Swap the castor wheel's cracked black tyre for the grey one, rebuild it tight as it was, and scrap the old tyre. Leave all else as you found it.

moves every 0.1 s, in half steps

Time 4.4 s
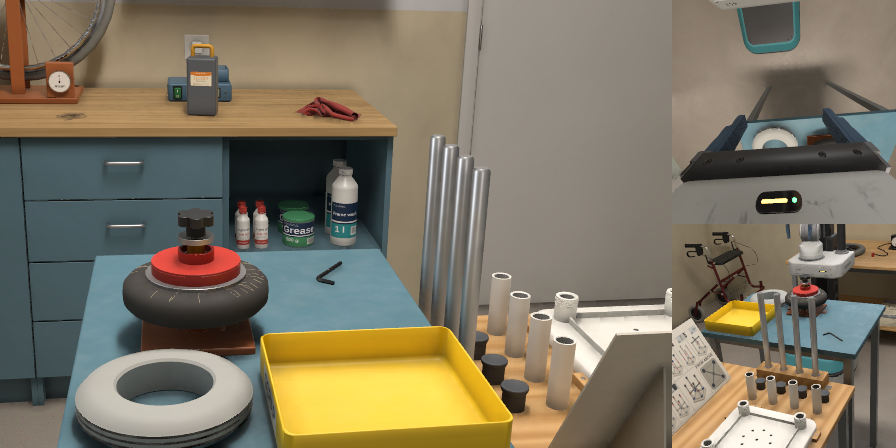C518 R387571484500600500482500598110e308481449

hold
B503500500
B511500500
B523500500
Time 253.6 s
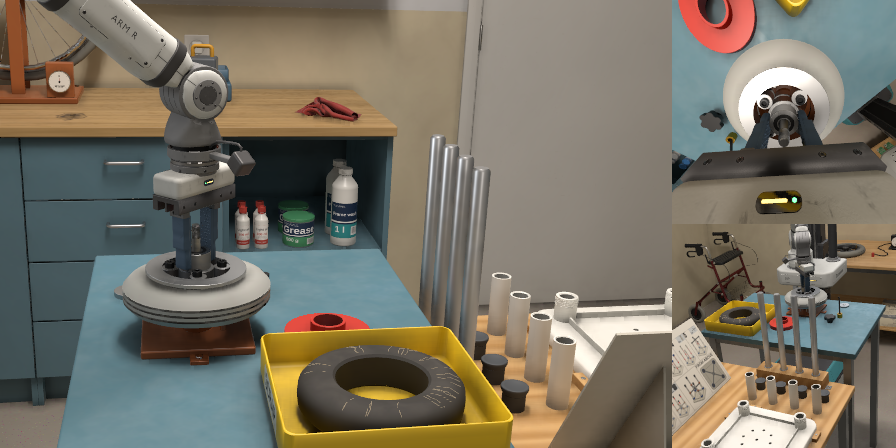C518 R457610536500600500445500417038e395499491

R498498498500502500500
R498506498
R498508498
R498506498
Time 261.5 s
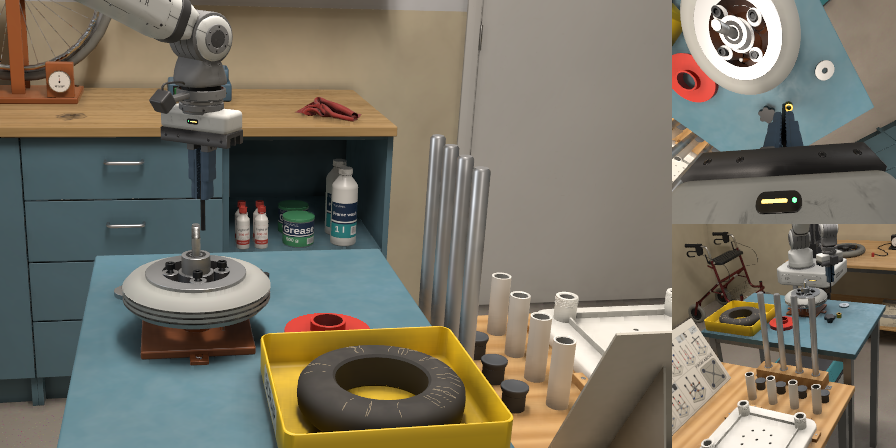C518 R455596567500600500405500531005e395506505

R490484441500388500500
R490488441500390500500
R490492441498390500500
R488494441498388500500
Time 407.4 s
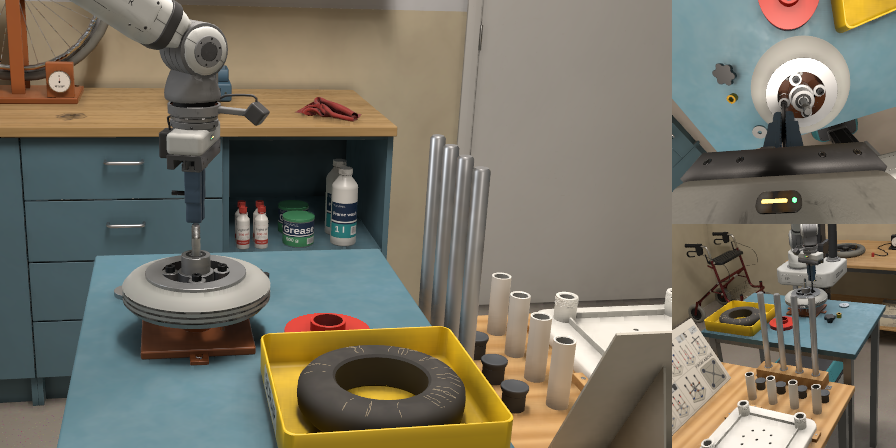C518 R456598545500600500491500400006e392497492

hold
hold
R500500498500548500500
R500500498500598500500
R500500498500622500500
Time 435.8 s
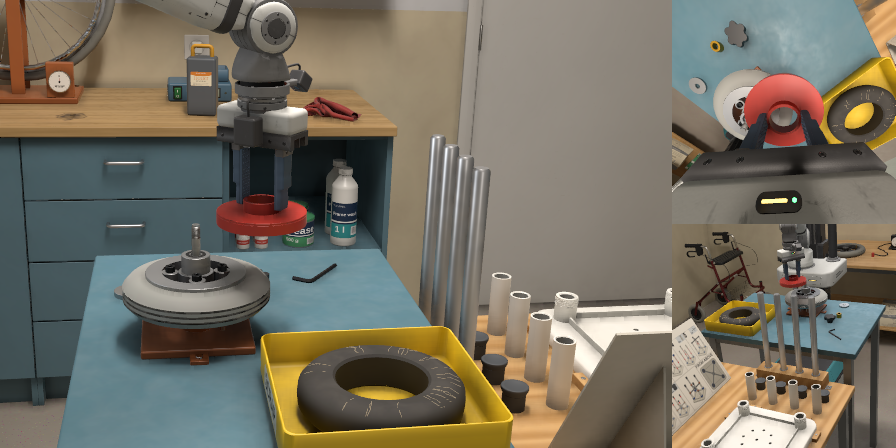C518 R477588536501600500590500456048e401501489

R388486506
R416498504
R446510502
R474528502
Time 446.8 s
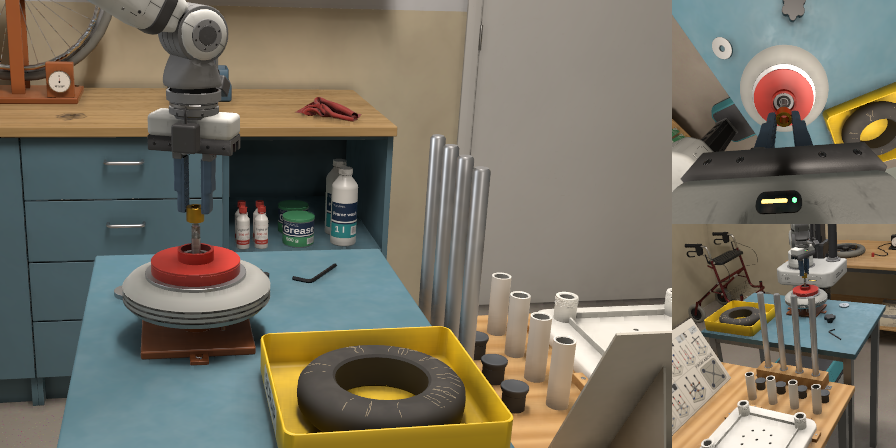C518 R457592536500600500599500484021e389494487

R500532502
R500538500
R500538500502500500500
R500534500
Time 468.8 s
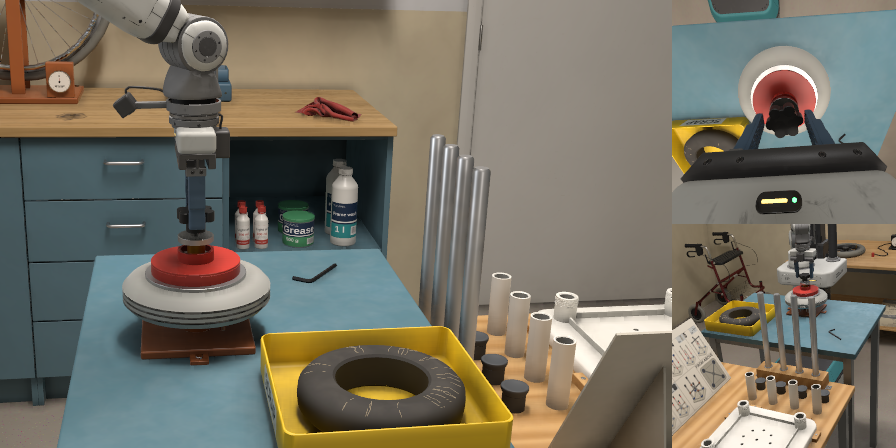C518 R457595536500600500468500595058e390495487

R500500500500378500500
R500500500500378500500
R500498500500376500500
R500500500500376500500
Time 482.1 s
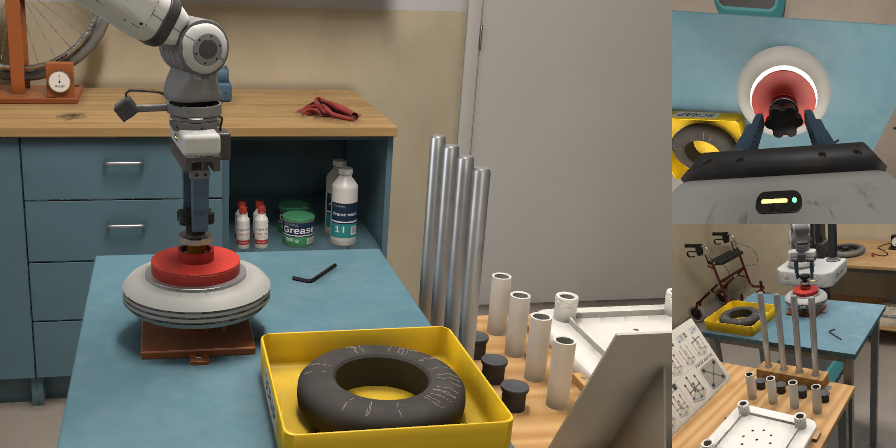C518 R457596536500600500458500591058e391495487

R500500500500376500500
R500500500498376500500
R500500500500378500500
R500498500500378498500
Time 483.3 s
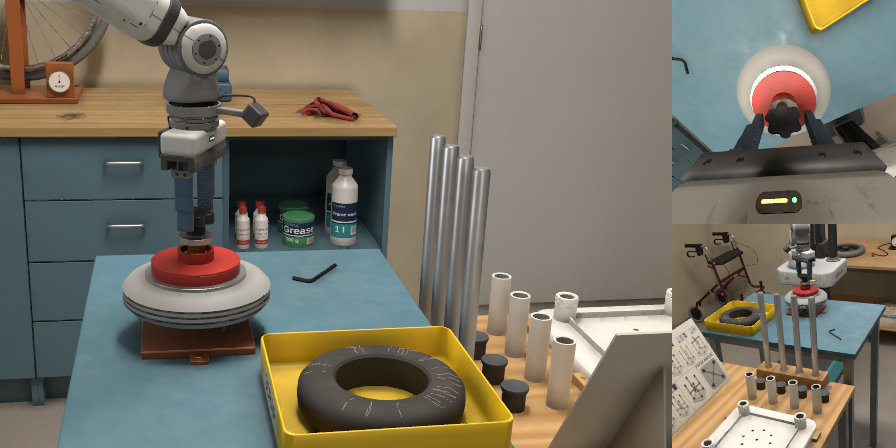C518 R457596536500600500479500402058e391495487

hold
hold
hold
hold
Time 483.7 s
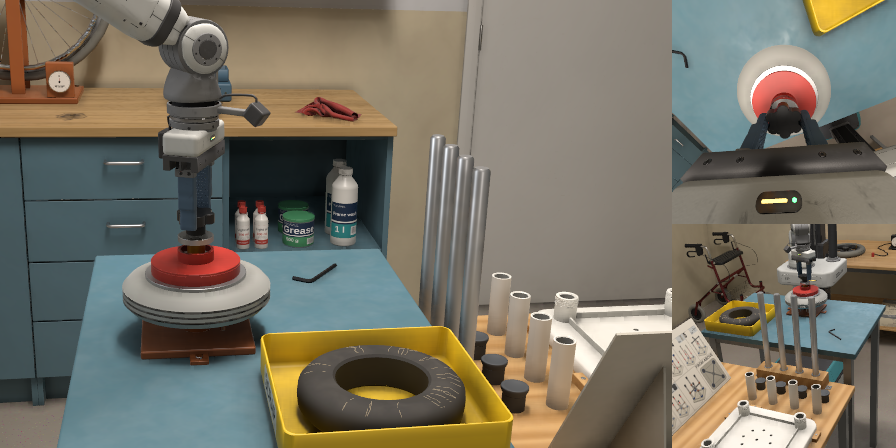C518 R458596536500600500481500402046e391495487

hold
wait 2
R500500500500550500500
R500500500500598500500
R500500500500620502500
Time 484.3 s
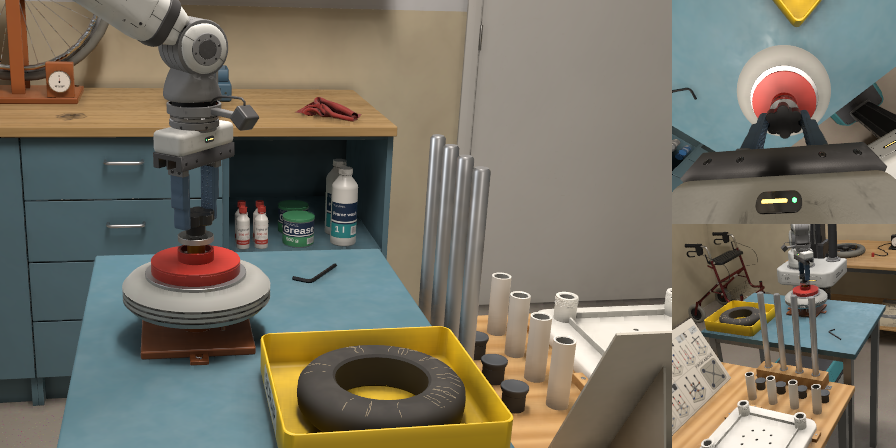C518 R458596536500600500441500419046e391495487

R498500500500622502500
R498500500500624502500
R498500500500624502500
R498500500502622502500
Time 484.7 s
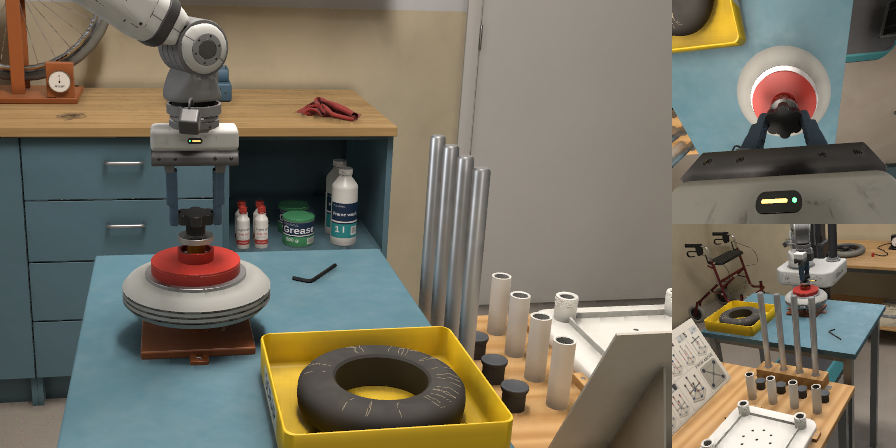C518 R457596536500600499400500493046e391495488

R498500500502622502500
R498500500502622500500
R498500500502622500500
R498500500502624500500
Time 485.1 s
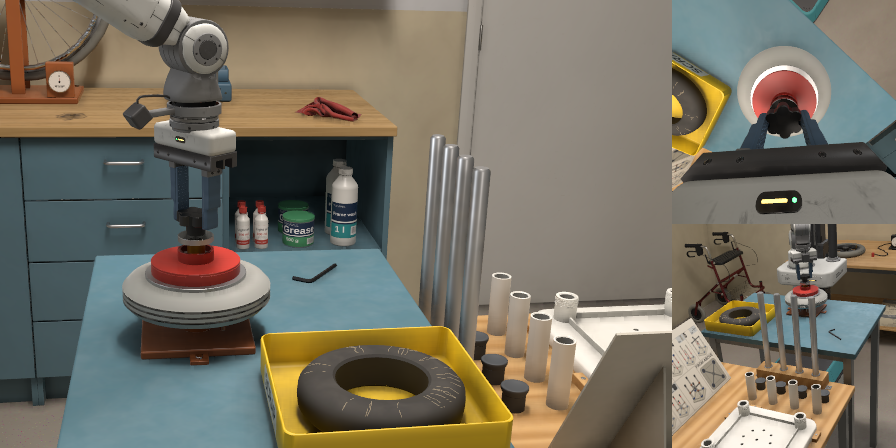C518 R457596536500600499430501571046e391495488

R498500500502624500500
R498500500502622500500
R498500500502622500500
R498500500502624500500
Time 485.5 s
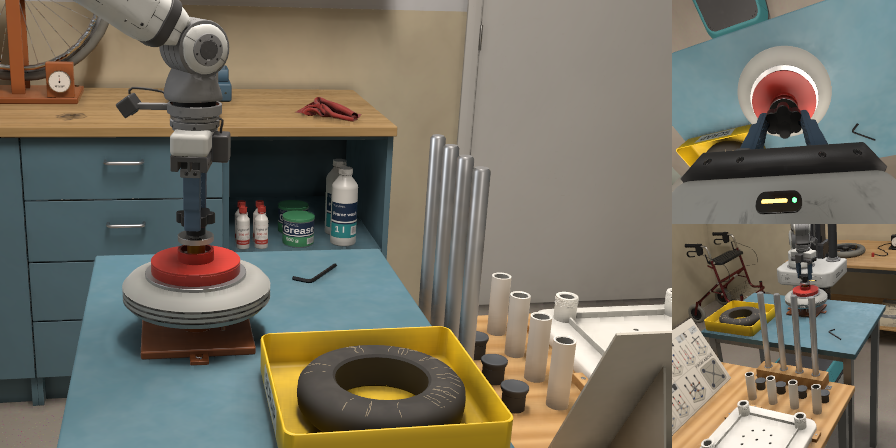C518 R457596536500600499510501600046e391495488

R500500500502624500500
R500500500502622500500
R500500500502622498500
R500500500502624498500
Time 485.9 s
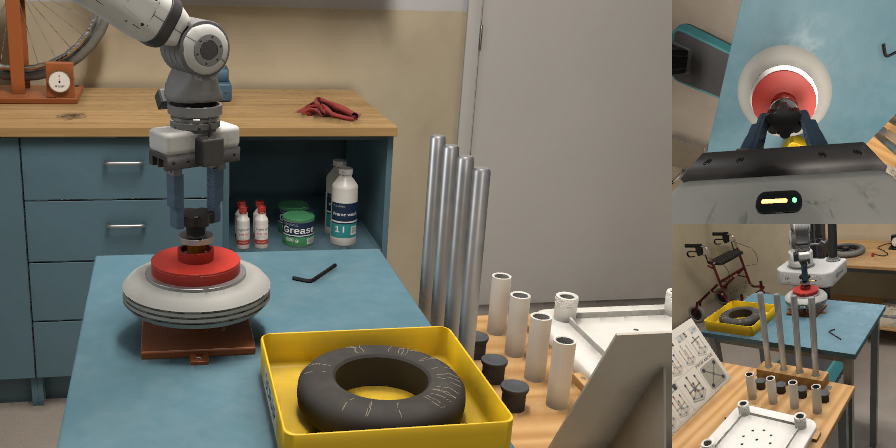C518 R457596536499600499576501565046e391495488

R500500500500624498500
R500500500500622498500
R500500500500622500500
R500500500500622500500
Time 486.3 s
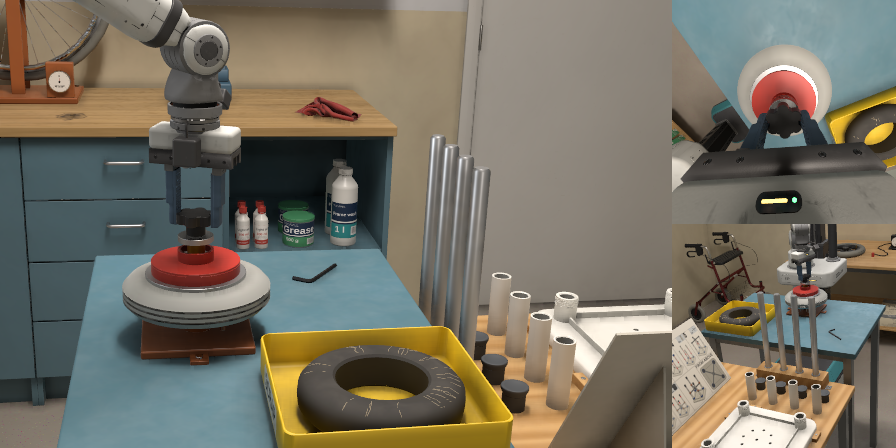C518 R457596536499600500599501484046e391495488

R500500500500616500500
R500500500500574500500
R500500500500530500512
hold
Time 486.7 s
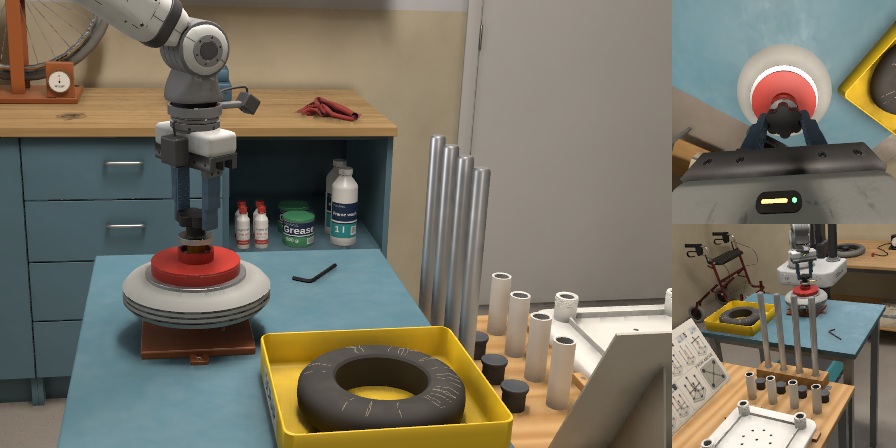C518 R457596536500600500575500434046e391495488

hold
hold
R500498500500492500500
R498498500500452498500
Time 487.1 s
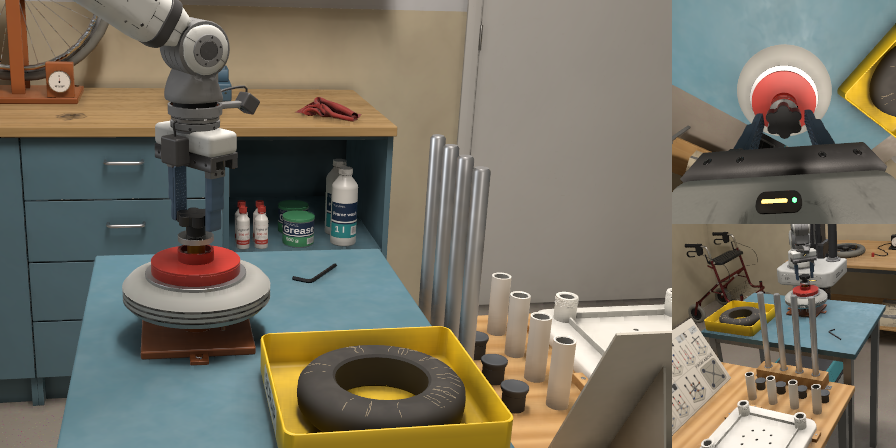C518 R458596536500600500579500438058e391495488

R498500500500408498500
R498500500500382500500
R500500500500378500500
R500500500500378500500
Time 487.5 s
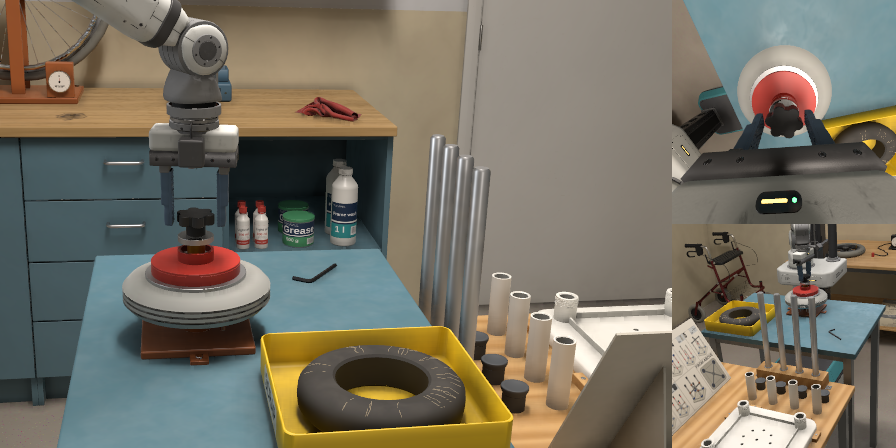C518 R457596537500600500599500515058e391495488

R500498498500378500500
R500498500500376500500
R500500500500376500500
R500500500500378500500
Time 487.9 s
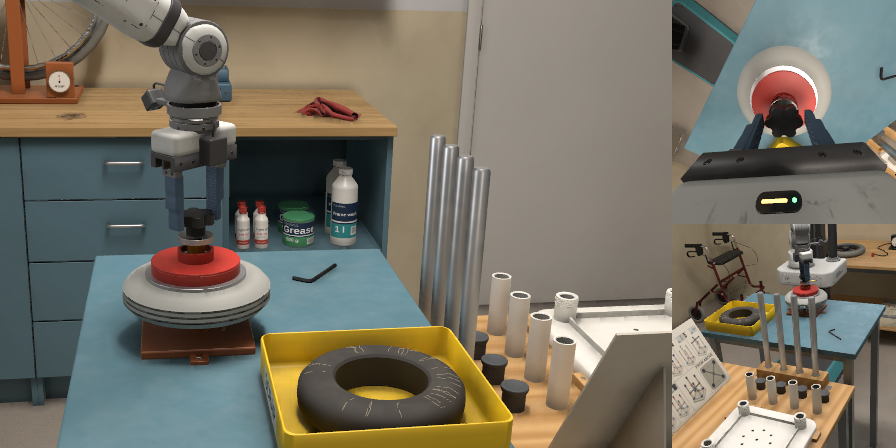C518 R457596537500600500552500586058e391495487

R500500498500378498500
R500500498500378498500
R498500500500378500500
R500500500498378500500
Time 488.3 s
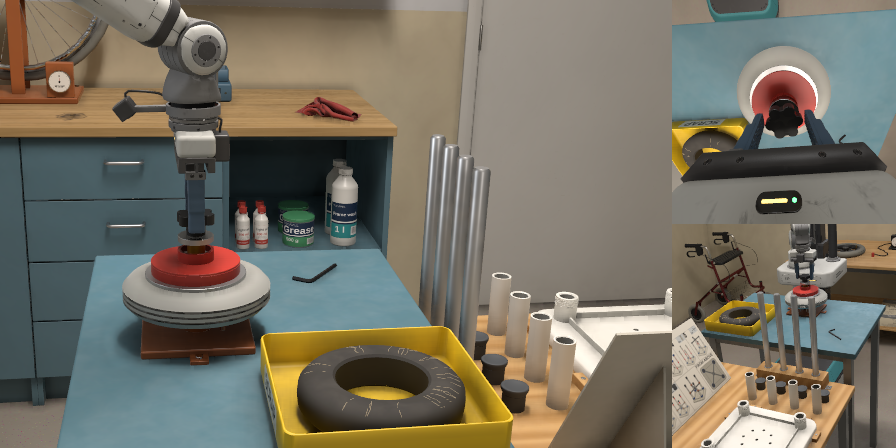C518 R457596536500600500468500595058e391495487

R500500500500376500500
R500498500500376500500
R500498500500378500500
R500500500500378498500
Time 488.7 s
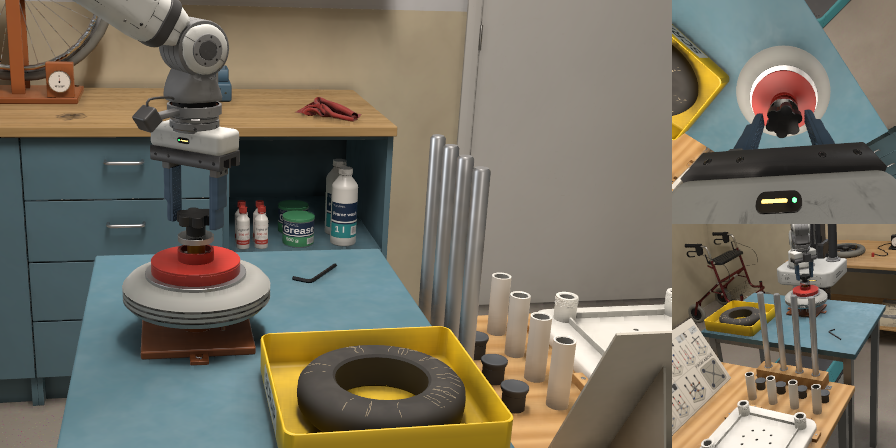C518 R457596536500600500407500536058e391495487

R500500500500378498500
R500500498500378500500
R500500500500378500500
R500500500500378500500
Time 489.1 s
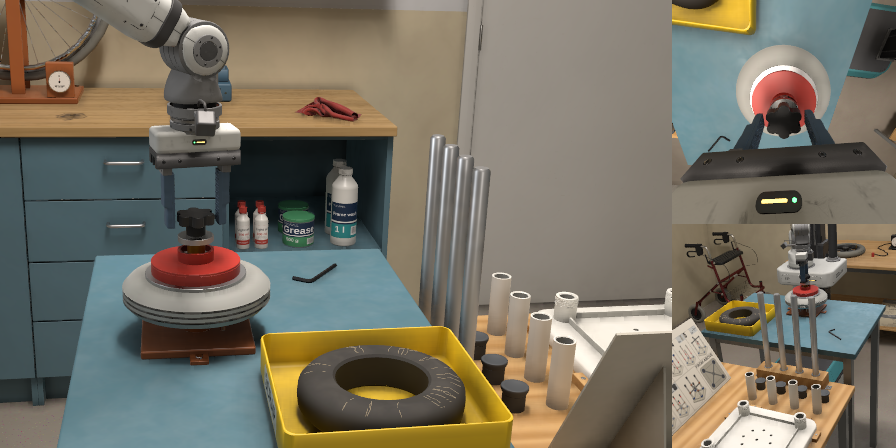C518 R457596536500600500412500452058e391495487

R500498500500376498500
R500498500500376498500
R500500500500386500500
R500500500500426500500
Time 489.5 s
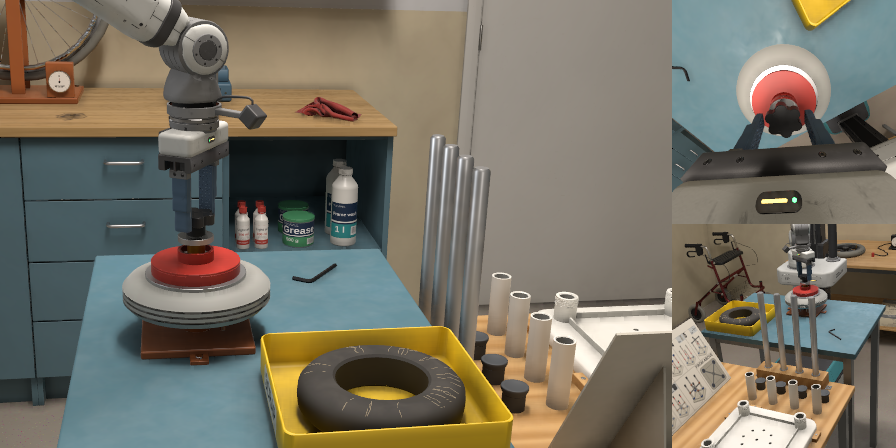C518 R457596536500600500475500403058e391495487

R500500500500470500476
hold
hold
hold
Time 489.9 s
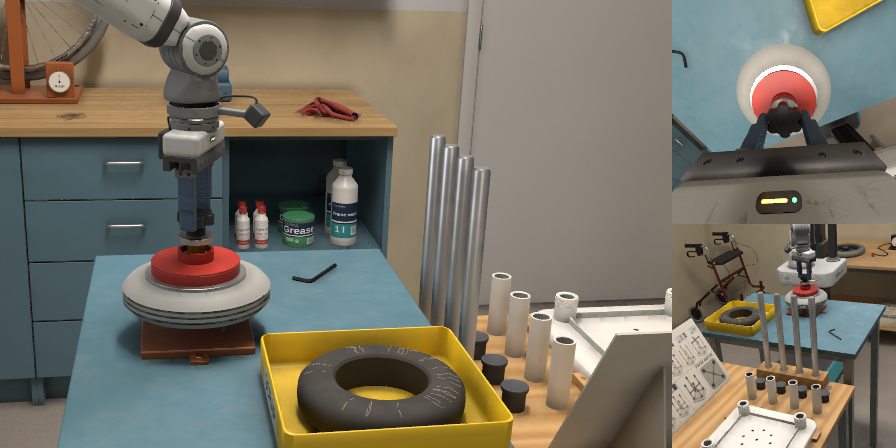C518 R457596536500600500481500402046e391495487

hold
hold
R500500500500546500500
R500500500500594500500
R500500500500616500500
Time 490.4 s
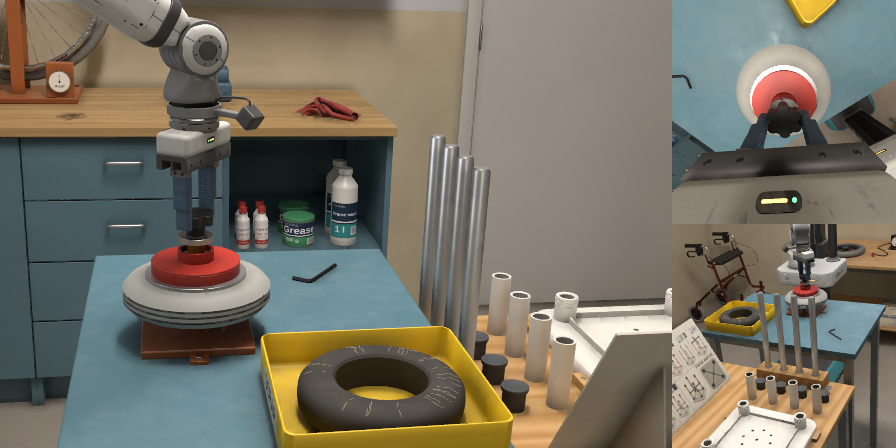C518 R457596536500600500452500412046e391495488

R500500498500616500500
R500500498500618500500
R500500498500618500500
R500500498500618500500
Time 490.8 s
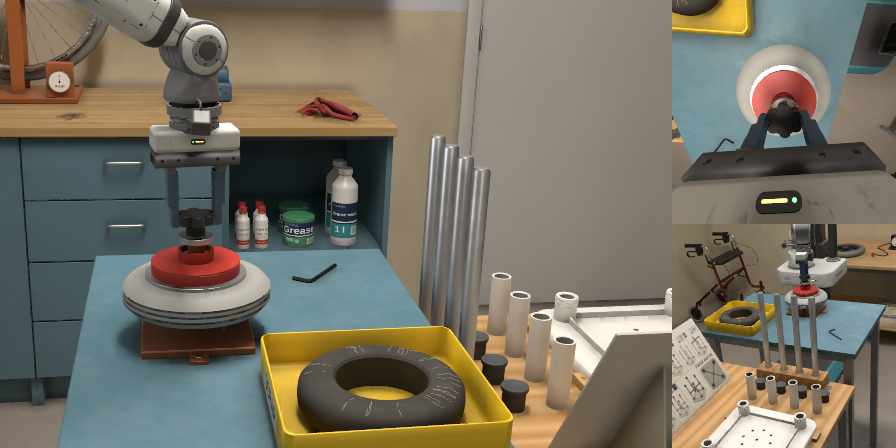C518 R457596536500600500403500477046e391495488

R500500498500618500500
R498500498500618500500
R498500498500618500500
R498500498502618500500
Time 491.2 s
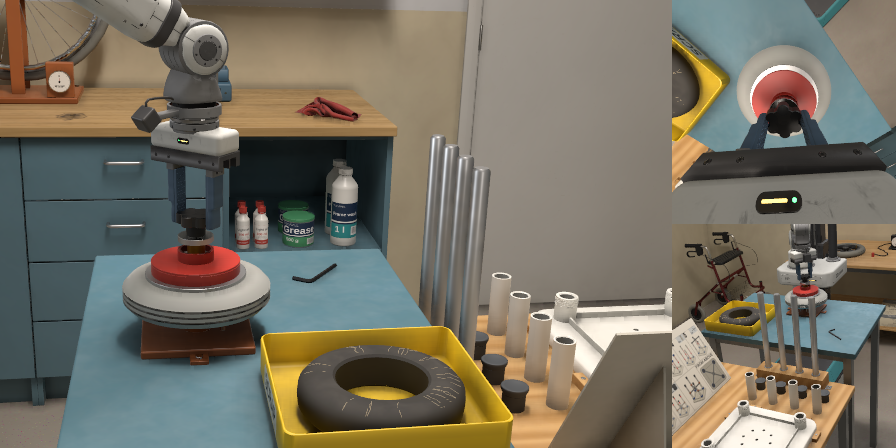C518 R457596536500600500418500557046e391495488

R498500498502616500500
R498500500502616500500
R498500500500618500500
R498500500502618500500
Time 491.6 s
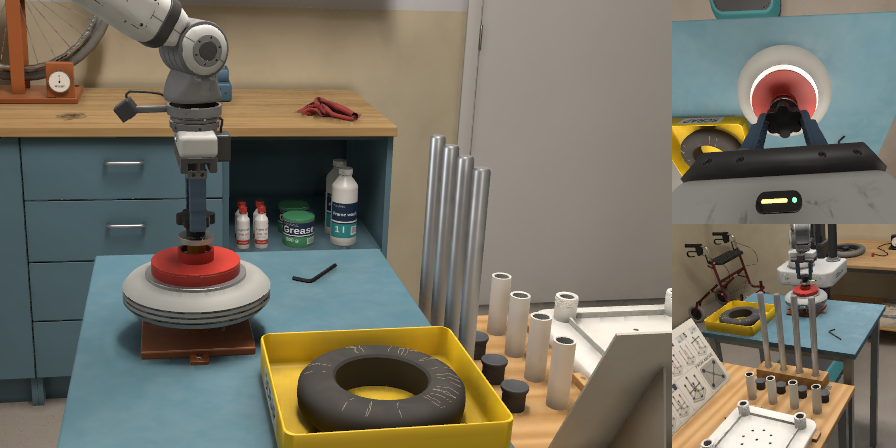C518 R458596536500600499487501599046e391495488

R498500500502612500500
R498500500502582500500
R498500500502548500500
R498500500502530500500
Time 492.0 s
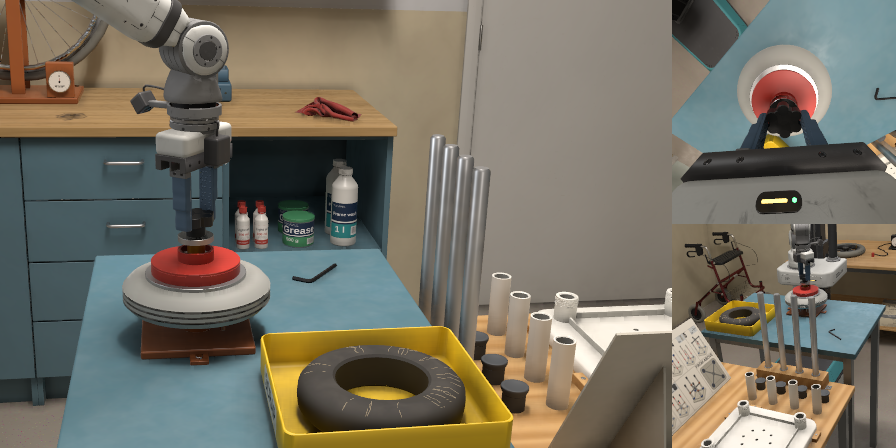C518 R457596536500600499545501589046e391495488

R498500500502526500500
R498500500502526500500
R498500500502526500500
R498500500502526500500
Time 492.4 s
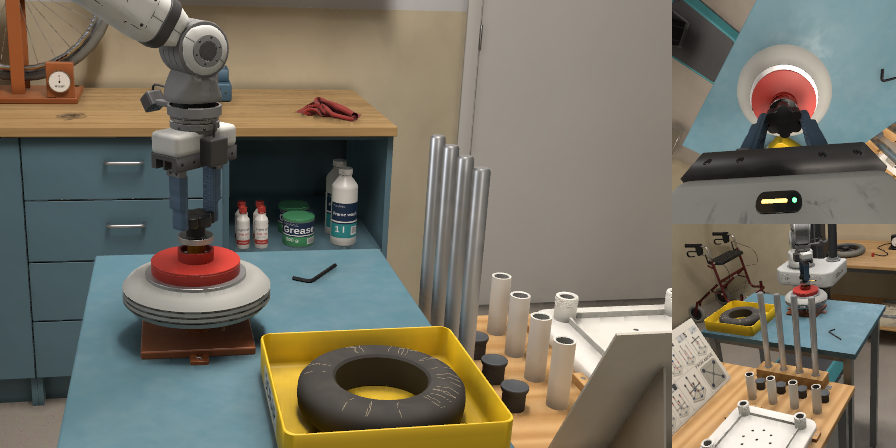C518 R457596536500600499561501579046e391495488

R498500500502526500500
R498500500502526500500
R498500500502528500500
R498500500502528500500
